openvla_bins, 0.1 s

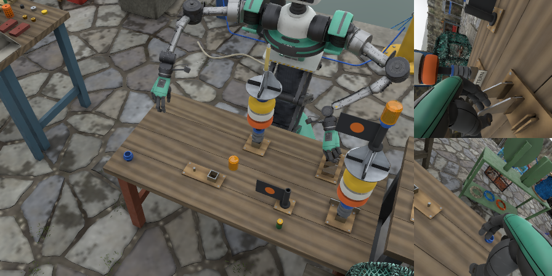R -194 -155 1822, 2 66 75, -36 71 -61, 54, tips 15 12 125, 24 81 125, 6 82 126, -10 40 66, -22 39 59. L 590 92 1798, 51 73 46, 44 -68 59, 11, tips 15 -33 124, 24 -59 126, 6 -60 126, -10 -40 66, -21 -39 60. Base. Camera 1523, -2 -65 -76

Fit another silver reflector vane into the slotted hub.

128 128 128 128 128 128 143 128 128 128 128 128 128 128 128 128 128 128 128 128 128 128 128 132 133 128 128 128 8 128 126 128 128 130 128 128 130 128 128 128 128 128 128 128 128 128 128
